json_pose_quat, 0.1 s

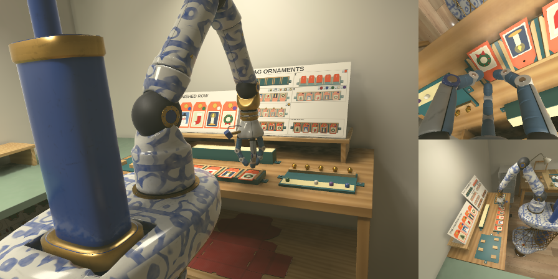R 442 -74 910, -1 0 -100, 86 50 0, 21, tips 0 -18 146, 16 9 147, -16 9 147. Base. Camera -490 -428 1248, 85 47 -24, 46 -88 -9
{"arm": {"position": [0.442, -0.074, 0.910], "rotation": [0.003, -0.498, -0.867, 0.001], "gripper": 0.021, "thumb": [0.000, -0.018, 0.146], "index": [0.016, 0.009, 0.147], "middle": [-0.016, 0.009, 0.147]}, "base": [0.000, 0.000, 0.000]}

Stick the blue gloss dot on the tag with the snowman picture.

{"arm": {"position": [0.441, -0.131, 0.910], "rotation": [0.002, -0.499, -0.867, 0.004]}}
